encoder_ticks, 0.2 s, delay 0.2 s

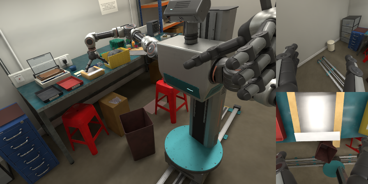R joints 34 107 -38 78 -80 87 -36, 366 -733 837, 2 -8 -100, -97 -26 0, 126, tips 0 -100 127, 23 100 130, 0 99 131, -23 100 130. L joints 75 77 -7 113 -88 86 -88, 449 395 1193, 90 -28 -32, -37 -89 -25, 126, tips 0 76 145, 23 -74 147, 0 -74 147, -23 -74 147. Torso joints 464. Base. Camera 670 546 1318, -38 -76 -53, -83 53 -15
2430,3261,1614,2937,1140,3034,1633,126,0,-100,127,23,100,130,0,99,131,-23,100,130,2896,2920,1968,3330,1044,3027,1050,126,0,76,145,23,-74,147,0,-74,147,-23,-74,147,464,0,0,2048

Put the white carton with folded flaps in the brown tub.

2332,3168,1813,2780,1033,3116,1568,126,0,-99,127,23,99,131,0,99,131,-23,98,131,2897,2919,1967,3330,1044,3028,1050,126,0,76,145,23,-74,147,0,-74,147,-23,-74,147,464,0,0,2048
